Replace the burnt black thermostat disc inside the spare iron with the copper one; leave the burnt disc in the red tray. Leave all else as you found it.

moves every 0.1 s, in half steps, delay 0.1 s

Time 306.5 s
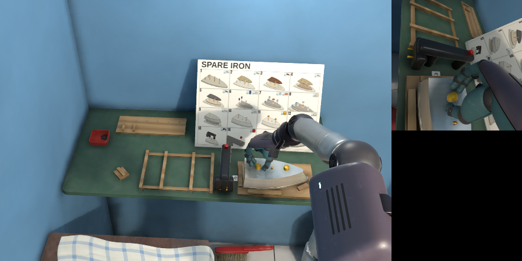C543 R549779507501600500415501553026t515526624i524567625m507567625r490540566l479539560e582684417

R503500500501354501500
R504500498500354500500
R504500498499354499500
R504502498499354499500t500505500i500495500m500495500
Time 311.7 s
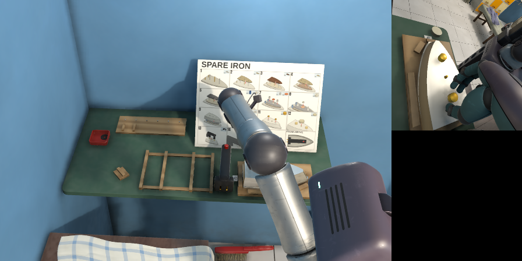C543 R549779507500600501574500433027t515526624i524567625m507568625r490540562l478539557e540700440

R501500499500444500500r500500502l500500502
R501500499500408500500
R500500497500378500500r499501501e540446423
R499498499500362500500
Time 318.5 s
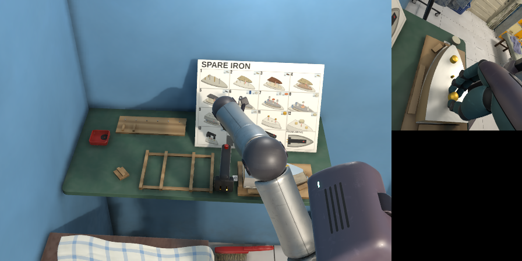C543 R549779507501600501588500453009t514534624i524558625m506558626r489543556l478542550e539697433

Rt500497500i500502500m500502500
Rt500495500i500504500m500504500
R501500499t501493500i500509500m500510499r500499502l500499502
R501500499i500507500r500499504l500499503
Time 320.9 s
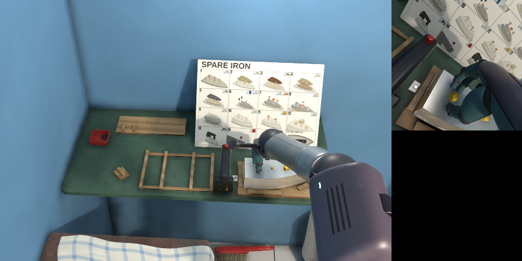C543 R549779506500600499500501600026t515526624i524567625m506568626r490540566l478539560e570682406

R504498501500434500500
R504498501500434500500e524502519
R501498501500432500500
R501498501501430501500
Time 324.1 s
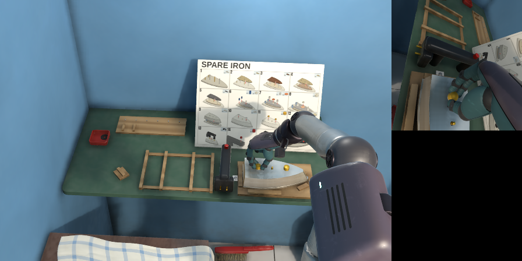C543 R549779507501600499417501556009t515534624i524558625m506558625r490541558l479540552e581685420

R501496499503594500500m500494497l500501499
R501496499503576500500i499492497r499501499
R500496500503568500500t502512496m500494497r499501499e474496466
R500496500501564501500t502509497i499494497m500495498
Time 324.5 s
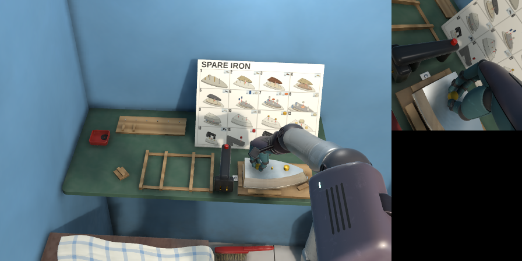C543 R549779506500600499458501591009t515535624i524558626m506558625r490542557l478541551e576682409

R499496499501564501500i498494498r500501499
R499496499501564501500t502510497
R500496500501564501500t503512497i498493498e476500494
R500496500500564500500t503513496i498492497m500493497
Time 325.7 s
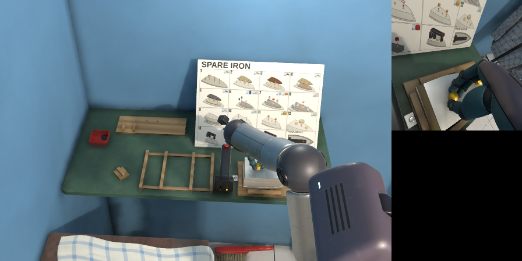C543 R549779507499600501588500547009t515534624i524558625m506557625r490543556l478542551e555685415

R501498499497650500500
R503498497499650501500
R503498497497646503500t502512496i499494498m500496498
R503498497496610502500t501505499i500498500m500498500
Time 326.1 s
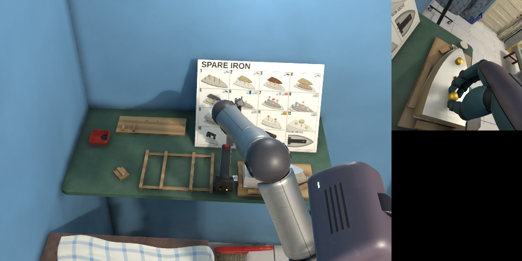C543 R549779507500600502590501457009t515533624i524558625m506557625r490543556l478542551e538697434

R503498497496566502500t500499500i500501500m500501500
Rt500497500i500503500m500503500
Rt500496500i500505500m500505500
Rt501494500i500509500m500510500r500498503l500499501
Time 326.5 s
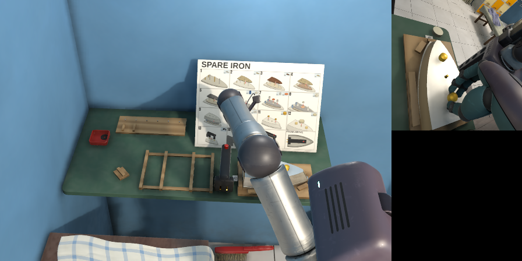C543 R549779507500600501575500434014t514530625i524560625m506559625r490543556l478542551e537701439

Rt501494499i500507500m500508500r500498506l501498505
Rt501497500r500499505l500499504
Rt500500499r500500503l500499503
R500498500500494500500t500502500r500500502l500500502
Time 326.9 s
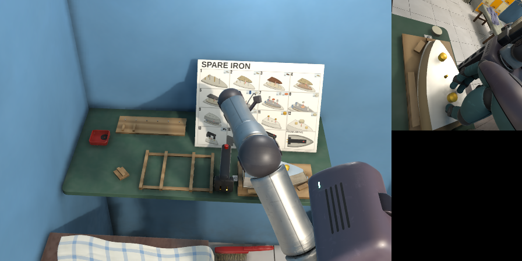C543 R549779507500600500574500433028t515525624i524567625m506568625r490541561l478540555e537701440

R500498500500480500500r500500502
R500498500500452500500m501500500r500500502l501500502
R501500499500414500500r500500502
R501500499500384500500r500500502l500500502e537446426
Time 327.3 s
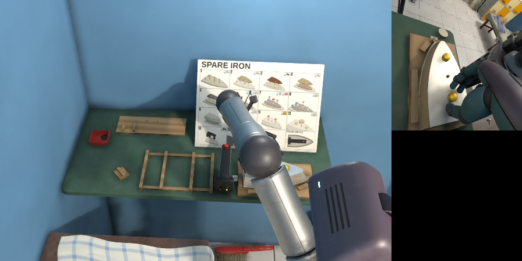C543 R549779507500600500587500451026t515527624i524567625m506568625r490541563l479540557e538699436

R501498499500364500500r500500502l500500502
R501496499500356500500
R499498499501352499500r500499501
R499498499501352499500
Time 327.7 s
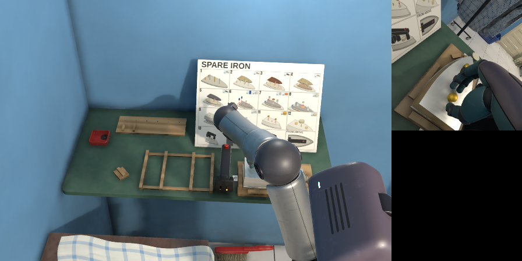C543 R549779507499600500599501515026t515527624i524567625m507568625r490541565l478540559e545691425

R497500497501352499500
R500498497503360500500
R500498497503372500500
R501498496501386501500
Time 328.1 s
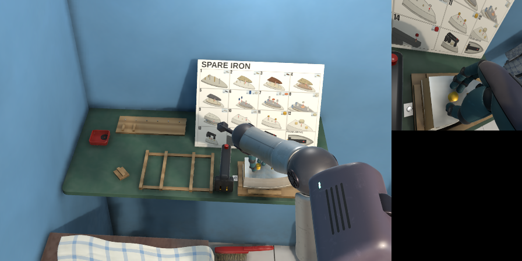C543 R549779507500600499557501582026t515527624i524567625m507568625r490540566l478540559e560684412

R503498497501400501500
R503498500503416500500e542496484
R504496501503428500500
R504496501503434500500
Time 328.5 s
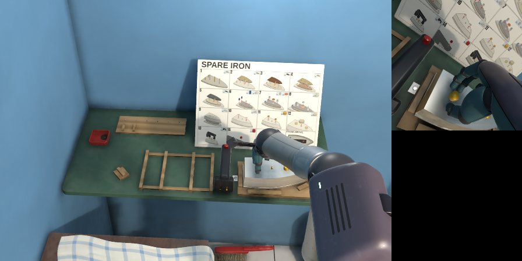C543 R549779506500600499505501600026t515527624i524567625m507568625r490540566l478540559e569682406

R504496501503436500500e523500507
R504498501503434500500
R504498501501432501500
R501498501501430501500e528504528
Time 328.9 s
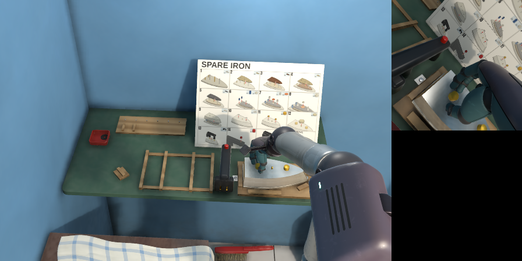C543 R549779506500600499470501595026t515527624i524567625m507568625r490540566l478540559e573682407

R500498500501430501500
R501498501501416501500
R501498501501396501500
R501498501501376501500
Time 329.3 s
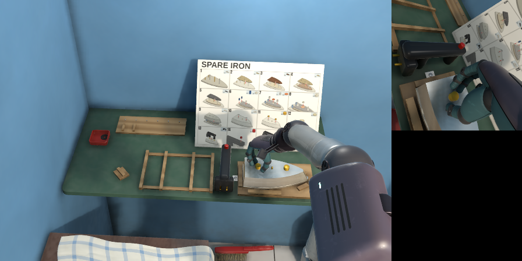C543 R549779506500600499433501574026t515527624i524567625m507568625r490540566l478540559e577683412

R501498501501364501500
R503498500501358501500
R503500500500354500500
R504502498500354500500
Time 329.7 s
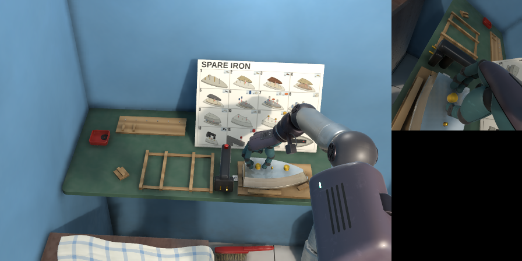C543 R549779507500600501400500509026t515527624i524567625m507568625r490540566l478540559e584687427

R504502498499354499500
R504502498499354499500t500505500i500495500m500495500
R503500500499354499500
R501500499499378499500i500495500m500495500
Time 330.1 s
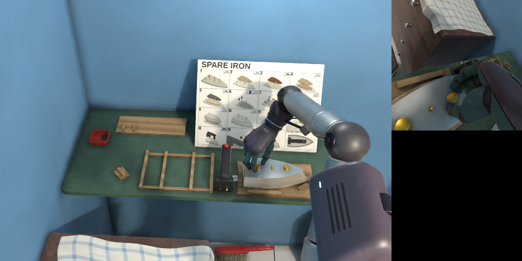C543 R549779507499600501425500433022t515529624i524565626m507565625r490540566l478540559e588696446

R501500499500424497500t500504500i500494500m500495500
Rt500499500i500495500m500495500
Ri500494500m500495500
R499500499499500499500i499494500m500499500
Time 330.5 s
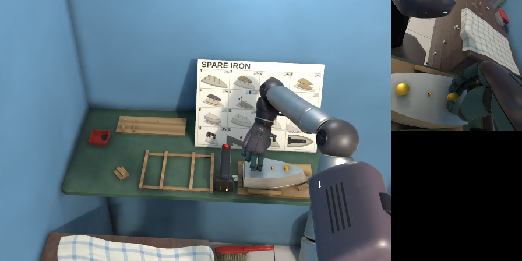C543 R549779507499600500460500408014t515531625i524559626m507560626r490540566l478540559e585702454

R500500500500504500500i499494500
R500500500500530500500t500505499i499498499m499497499
R501500499501572499500t500510497i499496497m499494497r500501498l501500498
R501500499500612500500t501515495i498493496m499492496r500500497
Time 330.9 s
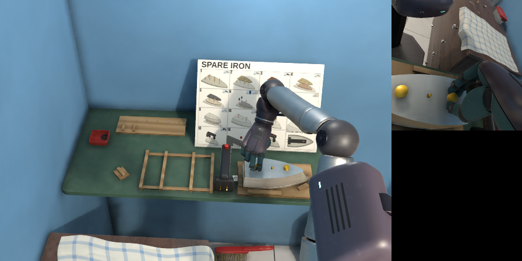C543 R549779507500600500453500412012t515531624i524557626m506559626r490540566l478540559e585702454

R501498499500636500500t501512497m500494497l501500497
R501498499500646500500t502509498i499495498m500496498r500500497
R501496499500650500500t502510497i499494498m500495498r500500497l500500498
R501496499501650501500t502512497m500494498l500500498
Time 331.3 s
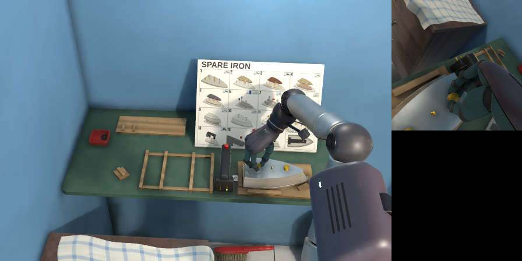C543 R549779507501600500406500466010t514532624i524556625m506558625r490540562l479540556e588695443

R503496500501650501500t503513496r500500497l500500498
R503498497501646501500m500493497l500501498
R503498497501640501500i498493498r500501497l500501498
R503498497501628501500l500501498
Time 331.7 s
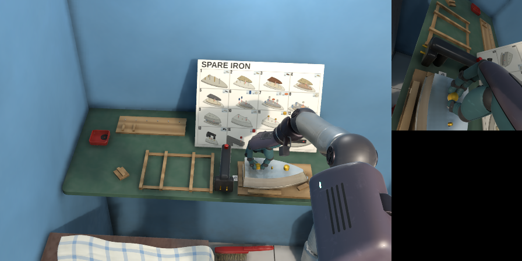C543 R549779507500600499411501546009t515533624i524556625m507558625r490540559l479540554e583686424

R503496497503606500500
R503498497503586500500i498492497r500501499l500501498
R501498499503572500500
R500498497501566499500e474496472
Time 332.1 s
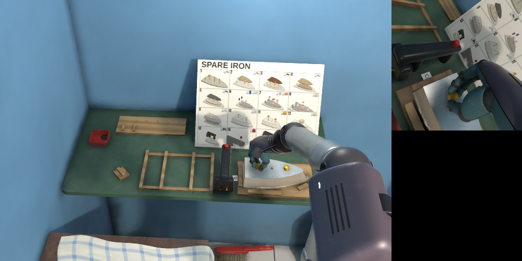C543 R549779507500600499453500588009t515533624i524557626m507558625r490541557l478541551e576682410

R500496497500564500500r499501499
R500496497500562500500
R499496499500564500500e477500490
R500496500501562499500
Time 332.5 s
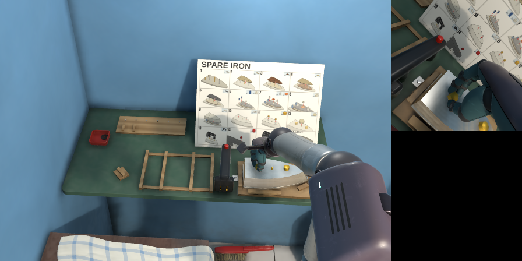C543 R549780507499600499487501599009t515533624i524557626m507558625r490542556l478542551e573682406

R500498500501564499500e469502502
R500498500501578499500
R500496500500594497500
R501496501500610497500
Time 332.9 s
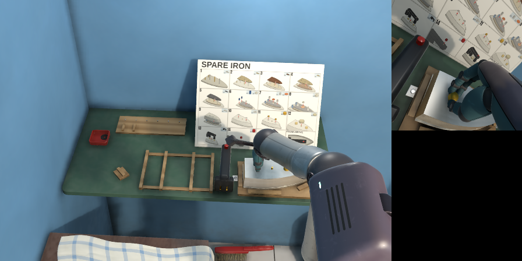C543 R549780506498600499526501597009t515533624i524556625m507558625r490542556l478542551e569682406

R501496501500626497500
R501496501500638497500
R500496500500646497500
R501496499500650497500
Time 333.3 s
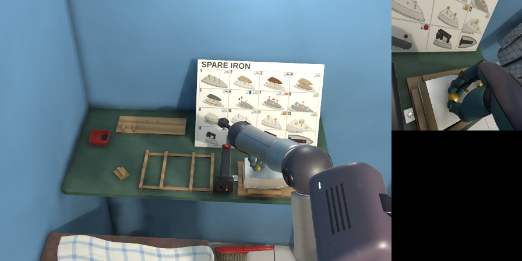C543 R549779507499600500587501549009t515533624i524556625m507558625r490542556l478542551e553686417

R501498499499650499500
R501498499499650499500
R501498499497650500500
R500498497497632500500t502508498i499496499m499495498
